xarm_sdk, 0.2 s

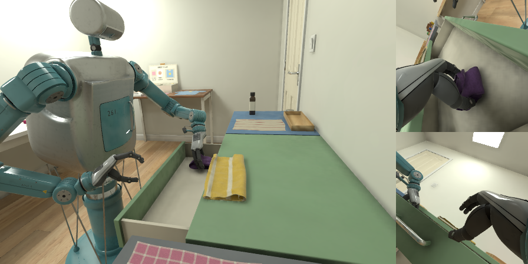R 301 -151 793, 81 45 -37, 32 18 93, 60, tips 15 9 124, 22 84 125, 4 85 125. L 463 128 694, 25 0 -97, -3 100 -1, 60, tips 15 -9 124, 21 -84 125, 4 -84 126. Base. Camera 685 -750 1132, -24 92 -30, 97 24 -6
right.set_servo_cartesian([300.8, -151.3, 793.0, 111.7, 0.1, 118.8])
right.set_gripper_position(533)
right.move_thumb(15.3, 9.2, 124.5)
right.move_index(21.5, 84.1, 125.1)
right.move_middle(4.0, 84.8, 125.4)
left.set_servo_cartesian([462.5, 128.4, 693.7, -179.3, 14.3, -178.0])
left.set_gripper_position(527)
left.move_thumb(15.3, -9.2, 124.3)
left.move_index(21.3, -83.8, 125.4)
left.move_middle(4.0, -83.7, 125.5)
base.move(0.0, 0.0, 0.0)

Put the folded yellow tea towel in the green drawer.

right.set_servo_cartesian([345.7, -164.5, 810.4, 117.8, 0.1, 118.3])
right.set_gripper_position(535)
right.move_index(21.5, 84.3, 125.1)
right.move_middle(4.5, 84.4, 125.8)
left.set_servo_cartesian([462.6, 128.3, 693.7, -179.3, 14.2, -178.0])
left.set_gripper_position(530)
left.move_thumb(14.7, -9.1, 123.6)
left.move_middle(4.1, -83.9, 125.5)
base.move(0.1, -0.1, 0.0)
